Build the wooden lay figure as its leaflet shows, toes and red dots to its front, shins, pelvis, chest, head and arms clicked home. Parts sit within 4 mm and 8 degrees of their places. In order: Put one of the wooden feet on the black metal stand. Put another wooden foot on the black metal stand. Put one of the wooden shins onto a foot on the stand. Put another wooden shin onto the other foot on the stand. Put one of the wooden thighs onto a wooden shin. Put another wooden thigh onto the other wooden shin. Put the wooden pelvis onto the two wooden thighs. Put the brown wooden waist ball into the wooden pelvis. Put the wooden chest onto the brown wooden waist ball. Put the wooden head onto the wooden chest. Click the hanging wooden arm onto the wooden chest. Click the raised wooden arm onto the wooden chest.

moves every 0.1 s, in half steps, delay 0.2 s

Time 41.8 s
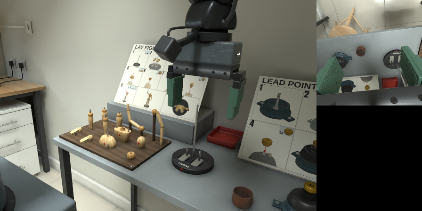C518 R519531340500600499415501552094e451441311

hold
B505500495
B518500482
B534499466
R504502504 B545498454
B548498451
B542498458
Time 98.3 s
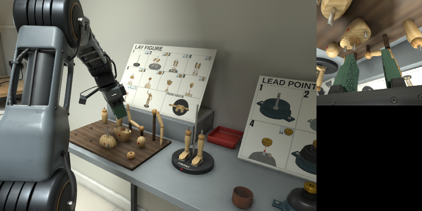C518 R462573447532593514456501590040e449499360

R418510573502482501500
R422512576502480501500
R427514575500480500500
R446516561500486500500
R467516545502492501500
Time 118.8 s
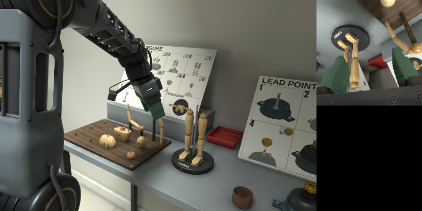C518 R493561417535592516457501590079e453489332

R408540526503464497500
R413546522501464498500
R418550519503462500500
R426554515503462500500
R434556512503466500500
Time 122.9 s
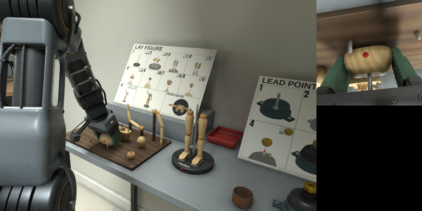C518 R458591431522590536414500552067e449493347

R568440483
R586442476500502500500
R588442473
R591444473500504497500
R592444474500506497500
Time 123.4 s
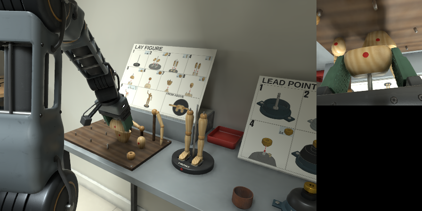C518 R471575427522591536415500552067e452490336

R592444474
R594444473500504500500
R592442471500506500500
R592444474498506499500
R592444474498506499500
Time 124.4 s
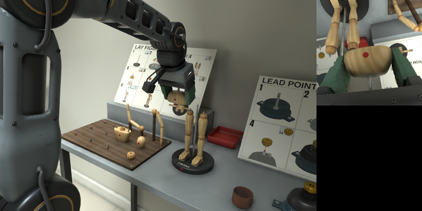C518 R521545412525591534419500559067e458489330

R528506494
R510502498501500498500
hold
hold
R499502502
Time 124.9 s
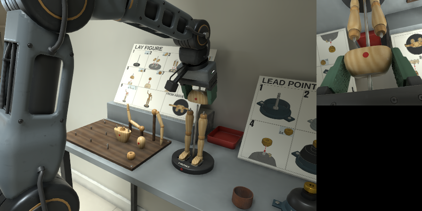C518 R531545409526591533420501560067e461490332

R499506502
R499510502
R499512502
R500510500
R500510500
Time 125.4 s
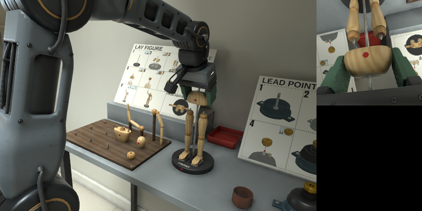C518 R531547410526591533420501560067e461490332

R500512500
R499512502
R497512500
R497512500
R497512500
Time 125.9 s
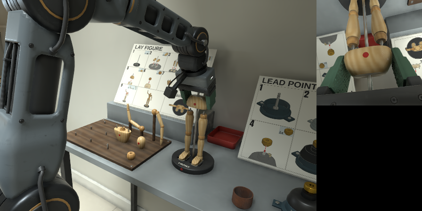C518 R531550410526591533420501560067e461490333

R497512500
R497512500
R497512500
R497512500
R498512499
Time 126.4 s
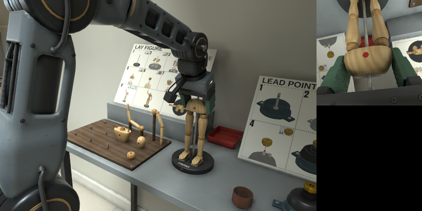C518 R531553410526590533420501560067e461490333

R500500500
hold
R499500502
hold
hold
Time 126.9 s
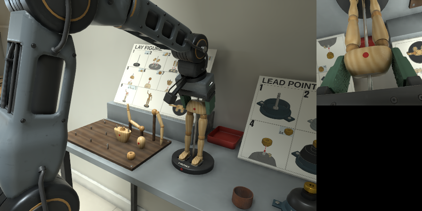C518 R531553410526591534420501560067e462490333

hold
R497506500
R498510499
R498516499
R498522499
R498524499
R499526502
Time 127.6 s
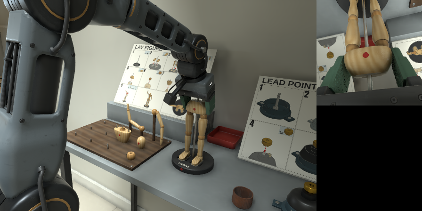C518 R531553410527590534420501560067e461490333

hold
hold
R499524502
R500526500
hold
hold
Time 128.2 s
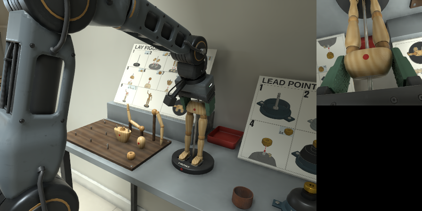C518 R531554410527590535420501560067e462490333

R500514500
R499502502
R499498502
hold
hold
R500498500497500503513
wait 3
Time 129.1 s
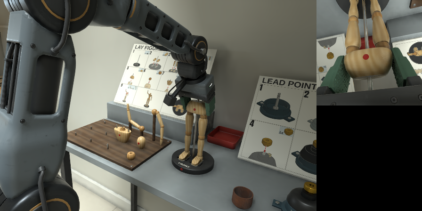C518 R531554410527590534420501560067e462490333

hold
hold
hold
hold
R495484493
R489466488500500500462
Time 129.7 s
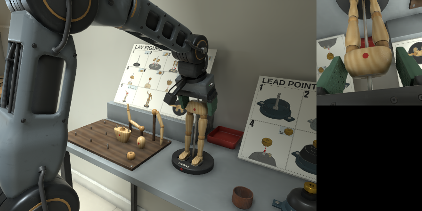C518 R531554410526591533420501560080e462490333

R480454484500506500500
R471460485496512502500
R457476486493522505500
R448492489492530507500
R442510489492534507500
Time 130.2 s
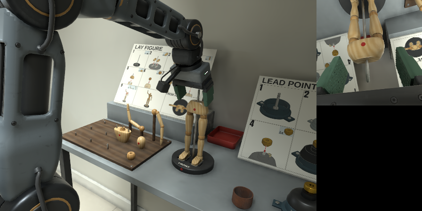C518 R525545406527592529426501567071e457489328

R441520491494536508500
R442532492494536511500
R444540493494536511500
R443546495494536511500
R443550498495536509500
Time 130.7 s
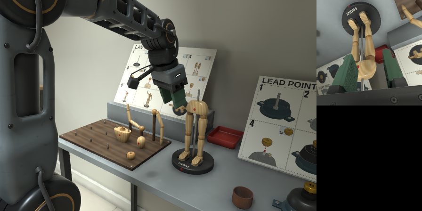C518 R509551404528595515451501587042e453489326

R444554499497536510500
R444558499496536512500
R446560500497536513500
R448562504498534512500
R449564506500534510500
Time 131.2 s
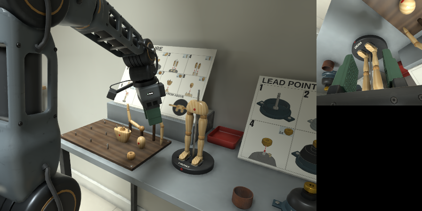C518 R495565404522598503482501598042e454489329

R451562507500536510500
R454560509501536511500
R457556512501534511500
R466544511501526508500
R475530508502518507500
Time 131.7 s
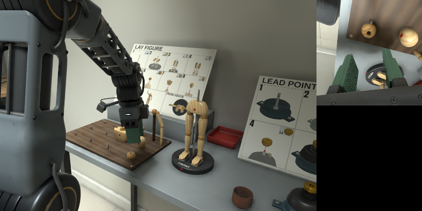C518 R482581407513599498514500599042e455490337

R489514504
hold
R500500500
hold
R500502500500502500500
R503504497500508500500
R504508495500514500500
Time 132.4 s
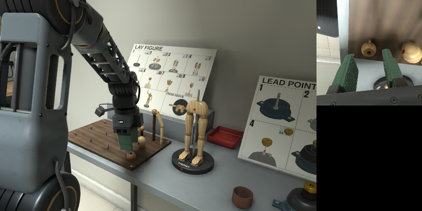C518 R479586408509600498522500598042e455491340

R505510497500522500500
R507516498500528500500
R506528499500522500500
R504540501500512500500
R502538501
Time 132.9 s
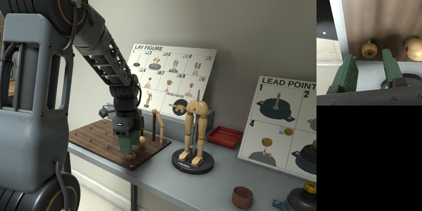C518 R480589407509600497539500592042e457492343

R500528500
R500514500
hold
R500500500
R500500500500500500460
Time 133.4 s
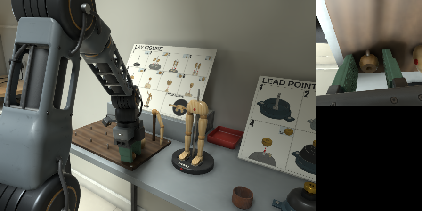C518 R480596408509600496542500591042e458493347

R500500500500500500460
R500500500500500500460
hold
R500500500500500500467
hold
hold
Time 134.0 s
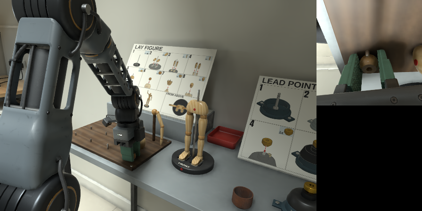C518 R480596408509600496542500591027e458493347

hold
R500482500
R503462500
R511442499500492500500
R524432499499484502500
R541422497500474500500
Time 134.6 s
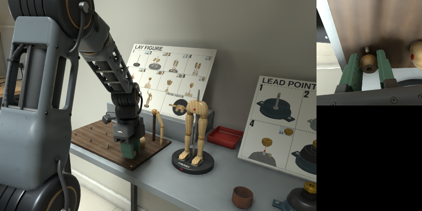C518 R481591407509600497541499591026e457492342

R555418495500468500500
R562418493498466499500
R563420494498468499500
R565422493500468500500
R566422494500468500500
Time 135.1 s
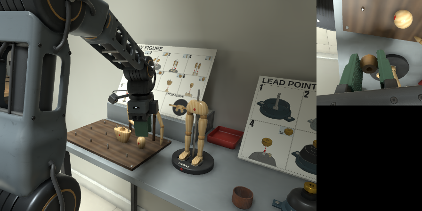C518 R492572406509600498519500598026e456490335

R566422494498466499500
R567422497498466499500
R568424498500466500500
R570428502500466500500
R572436509498468499500
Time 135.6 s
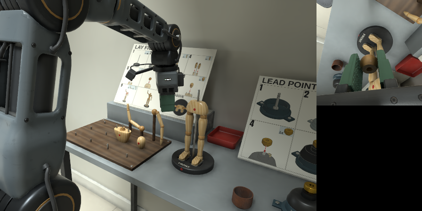C518 R509551404509600500489501599026e459490334

R573446515498470499500
R562468519500478500500
R545488518500488500500
R523500513
hold
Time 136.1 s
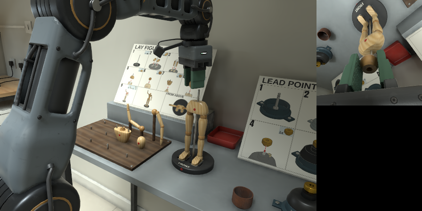C518 R527535406508600502463501593026e468493341

R500500500501500498500
hold
hold
hold
R500506500
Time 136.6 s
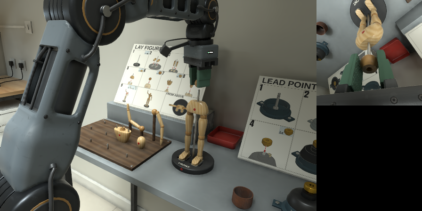C518 R530535408509600503461501592026e470494343

R500510500
R500512500
R500512500
R499512502
R500510500
